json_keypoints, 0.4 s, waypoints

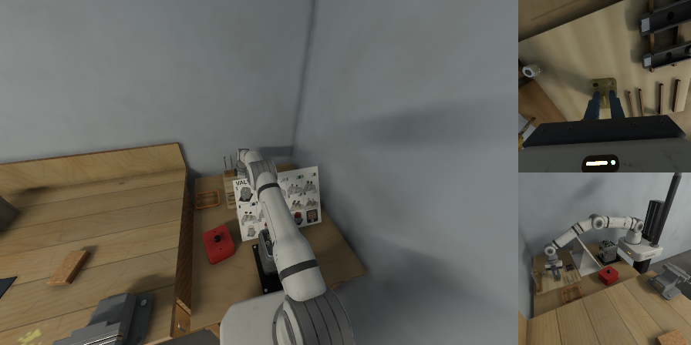R 802 79 30, 2 14 -99, -99 16 0, 17. Base. Camera 7 132 785, 75 -16 -64, -21 -98 0
{"arm": {"points": [799.2, 62.6, 148.9, 820.3, 76.3, 30.2, 784.1, 82.3, 30.1]}, "base": [0.0, 0.0, 0.000]}

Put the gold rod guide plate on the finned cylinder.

{"arm": {"points": [798.9, 62.6, 149.2, 812.1, 77.6, 30.4, 792.4, 80.9, 30.3]}, "base": [0.3, 0.0, 0.000]}
